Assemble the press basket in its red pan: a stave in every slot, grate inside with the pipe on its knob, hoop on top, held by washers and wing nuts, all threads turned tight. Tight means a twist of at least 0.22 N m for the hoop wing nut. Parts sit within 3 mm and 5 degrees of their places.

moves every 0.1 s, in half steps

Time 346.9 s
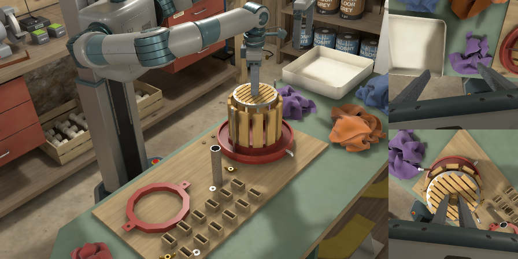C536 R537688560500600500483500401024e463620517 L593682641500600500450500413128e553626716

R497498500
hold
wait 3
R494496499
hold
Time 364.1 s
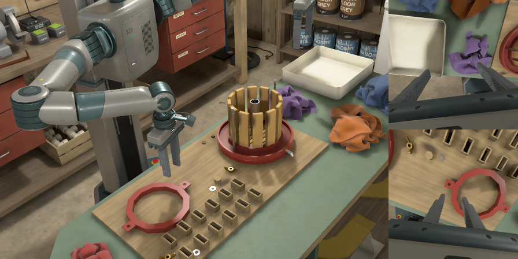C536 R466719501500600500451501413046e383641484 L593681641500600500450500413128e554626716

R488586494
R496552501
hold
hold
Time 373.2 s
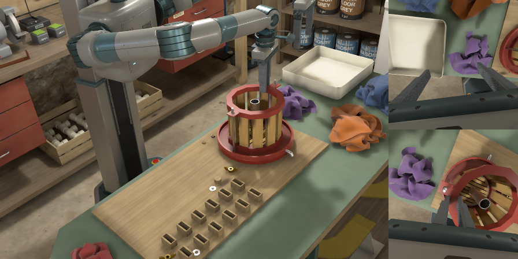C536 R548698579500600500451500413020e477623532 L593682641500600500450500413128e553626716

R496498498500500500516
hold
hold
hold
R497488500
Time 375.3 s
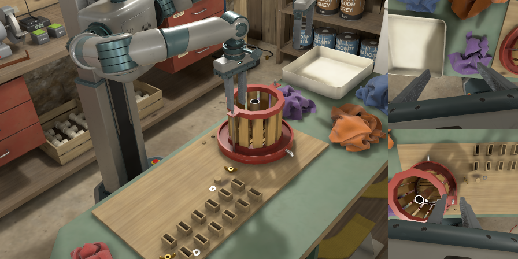C536 R518685533500600500418500443036e439616500 L593682641500600500450500413128e553626716

R422536384498532501500e408526449
R425546389500534500500e414532454
R427560392500534500500e417536459
R433574403500534500500
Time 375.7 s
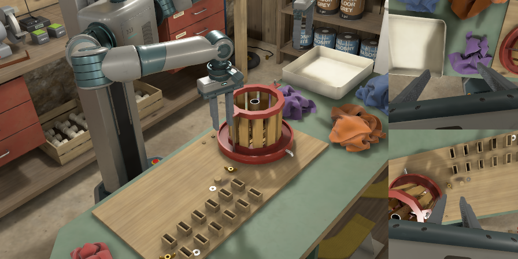C536 R506692515500600500409500459036e424621492 L593682641500600500450500413128e554626716

R440592412498532501500
R451606427498532501500
R461620444498532501500
R474628465500532500500
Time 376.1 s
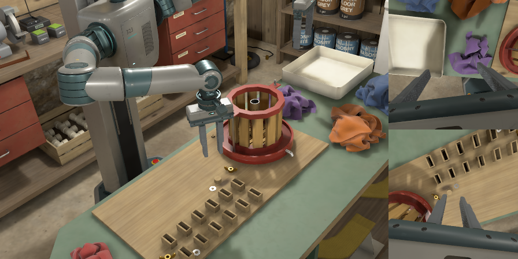C536 R498708502500600500403500476036e415630487 L593682641500600500450500413128e554626716

R483630480500532500500e503560490
R491618492499526498500e512548496
R496596498499520498500
R498566501
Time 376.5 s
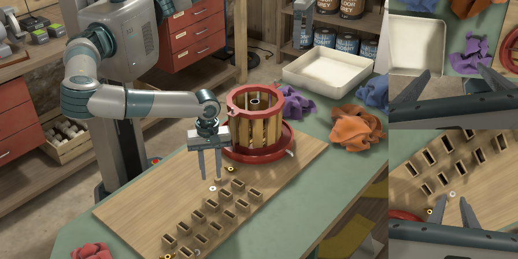C536 R496728499500600500400500491036e415638486 L593682641500600500450500413128e553626716

R498536501
hold
hold
hold
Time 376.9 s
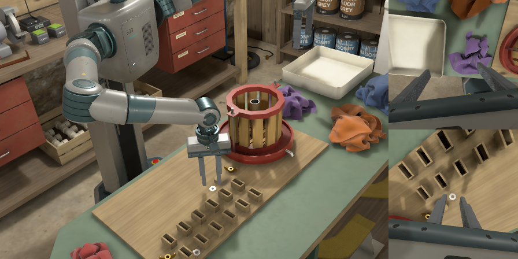C536 R496733499500600500400500494036e415640486 L593682641500600500450500413128e553626716

hold
hold
R500498503
R501498504
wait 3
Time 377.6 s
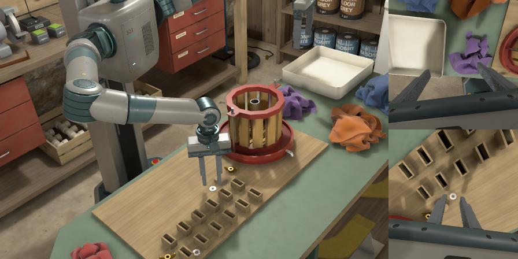C536 R496733500500600500400500494036e415640486 L593682641500600500450500413128e553626716

hold
R498512501
R500526503
R500534503
R498534501
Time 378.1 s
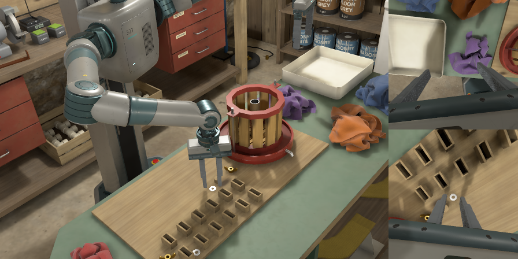C536 R496736500500600500400500494036e416642486 L593682641500600500450500413128e553626716

R498526501
R498518501
hold
hold
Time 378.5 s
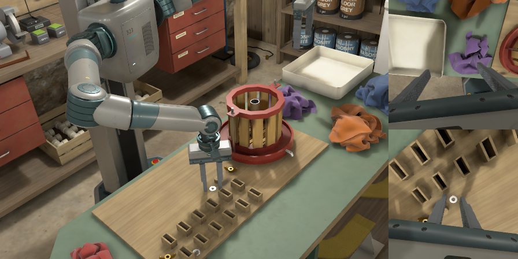C536 R497740500500600500400500494036e417644486 L593682641500600500450500413128e553626716

hold
R498500501500500500464
hold
hold
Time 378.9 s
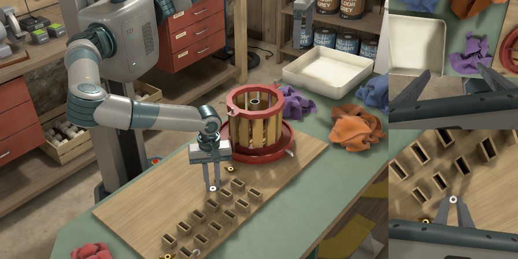C536 R497740500500600500400500494019e417644486 L593682641500600500450500413128e553626716

hold
R497496500
R497490500
R497480500
R498468501
R498468501
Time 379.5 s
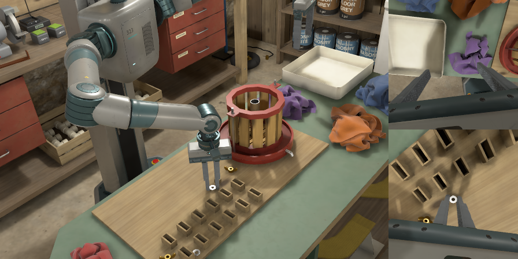C536 R496738500500600500400500494019e416643486 L593682641500600500450500413128e553626716

hold
hold
hold
hold
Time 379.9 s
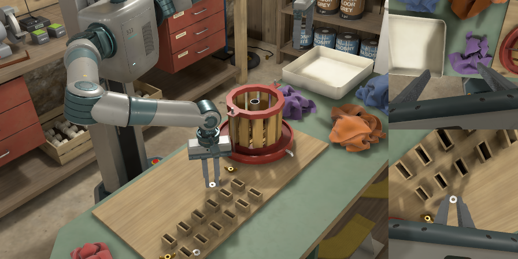C536 R496735500500600500400500494019e416642486 L593682641500600500450500413128e553626716

R500476503
R500452503500498500500
R500418503500494500500
R501394504500492500500e496450505
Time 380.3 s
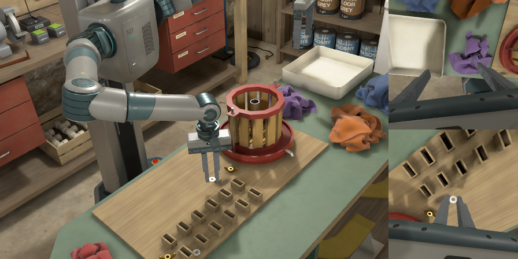C536 R497728500500600500400500492019e415639486 L593682641500600500450500413128e553626716

R508376514500488500500
R517368527500488500500
R533374548498486501500
R547386567500486503500
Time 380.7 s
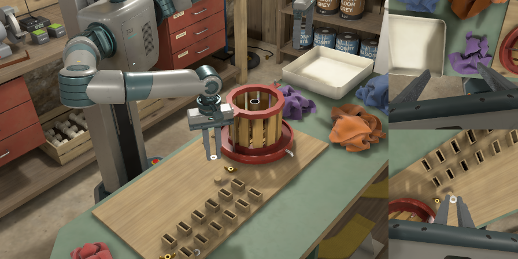C536 R500708504501600500401501485019e415630488 L593681641500600500450500413128e554626716

R560404585500486503500
R569418596501486502500e588452542
R573430602500486500500e592454547
R575432604502486499500
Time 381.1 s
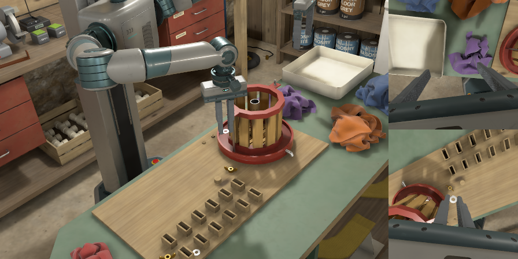C536 R511694519499600500403499477019e428622494 L593682641500600500450500413128e554626716

R576434606500486497500
R576436606502486499500
R577438607500486500500
R577440607500486500500
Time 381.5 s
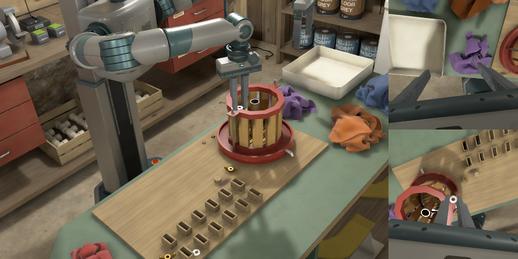C536 R524684536499600500405499470019e443615503 L593682641500600500450500413128e554626716

R578444609499486498500
R578448609500486497500
R579452610500486497500e593476593
R581460612502486499500
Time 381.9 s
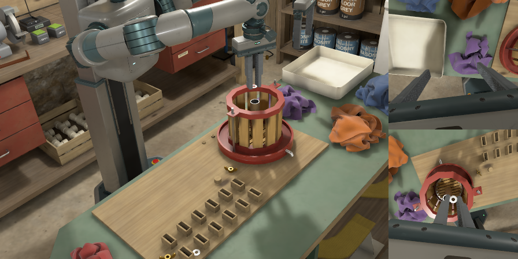C536 R537676553500600500407500463019e458611516 L593682641500600500450500413128e553626716

R582472614500486500500
R582484614500488500500
R579498610499488498500
R572510601500488497500
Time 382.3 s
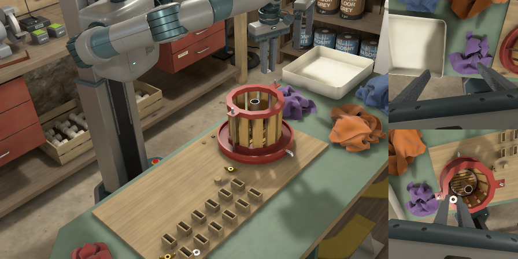C536 R551674571499600500410499456019e472610533 L593682641500600500450500413128e553626716

R557518580500490497500
R539522556500492497500
R521518532
hold
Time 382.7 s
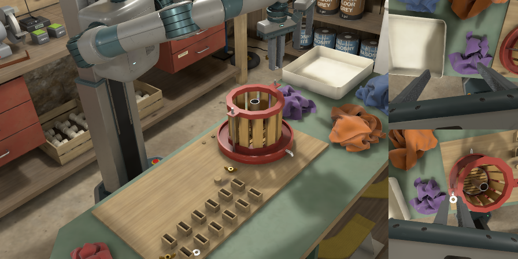C536 R557677581500600500412499452019e480613543 L593682641500600500450500413128e554626716

hold
hold
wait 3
R496498498
R493498498
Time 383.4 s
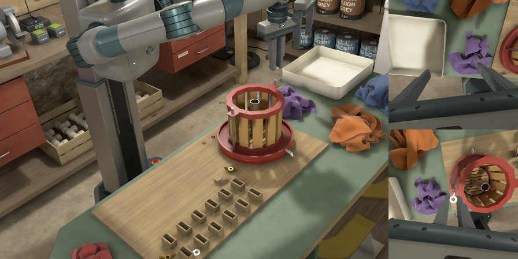C536 R558678581500600500412500452019e481613544 L593682641500600500450500413128e553626716

hold
hold
hold
hold
R497514500
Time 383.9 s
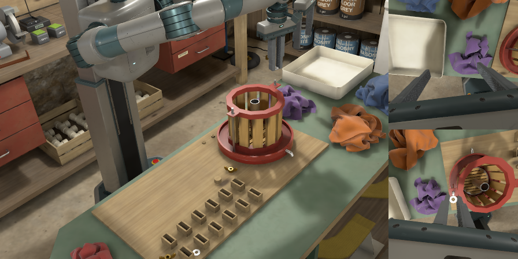C536 R557678581500600500412500452019e480613543 L593682641500600500450500413128e553626716

R497532500
R496548498
R496550498
R496542498
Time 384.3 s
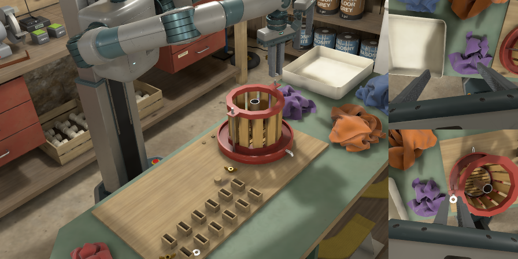C536 R557685581500600500412500452019e481616542 L593682641500600500450500413128e553626716

R496532501
R497522500
R496518501
R497518500
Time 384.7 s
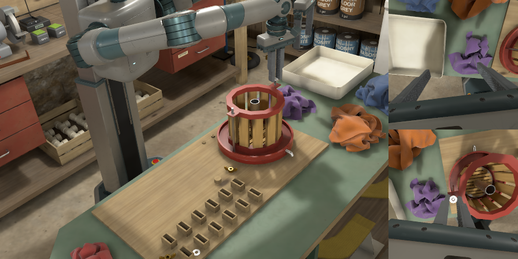C536 R557689581500600500412500452019e481618541 L593682641500600500450500413128e553626716

R497520500
R496522498
R496524498
hold
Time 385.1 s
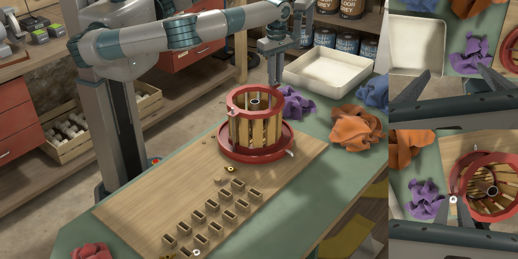C536 R557693581500600500412500452019e482620541 L593682641500600500450500413128e553626716

R497508500
hold
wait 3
R496498501
hold
